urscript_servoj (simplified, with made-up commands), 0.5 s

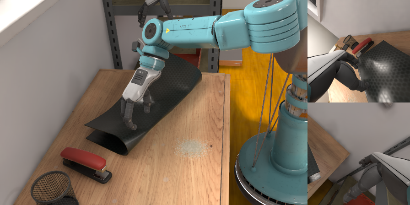R joints 87 5 -80 83 42 -88 75, 566 41 961, 0 0 -100, 100 0 0, 96, tips 15 -12 123, 21 106 124, 4 106 125. L joints 92 61 -100 91 49 -82 105, 542 470 882, 0 0 -100, -39 -92 0, 56, tips 15 -10 125, 21 -81 126, 4 -82 125. Torso joints 281. Camera 333 1090 1411, 20 -78 -60, -98 -20 -8
right: servoj([1.5232, 0.0809, -1.3954, 1.4534, 0.7301, -1.5402, 1.3077])
right: rq_move(0)
right: set_thumb([0.015, -0.012, 0.123])
right: set_index([0.021, 0.106, 0.124])
right: set_middle([0.004, 0.106, 0.125])
left: servoj([1.6047, 1.0651, -1.7503, 1.5850, 0.8604, -1.4264, 1.8391])
left: rq_move(105)
left: set_thumb([0.015, -0.010, 0.125])
left: set_index([0.021, -0.081, 0.126])
left: set_middle([0.004, -0.082, 0.125])
set_torso([0.281])

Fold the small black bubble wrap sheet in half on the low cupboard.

left: servoj([1.5076, 0.9967, -1.7853, 1.3751, 0.8430, -1.2422, 1.8209])
left: rq_move(116)
left: set_thumb([0.015, -0.014, 0.124])
left: set_index([0.021, -0.079, 0.126])
left: set_middle([0.004, -0.080, 0.125])
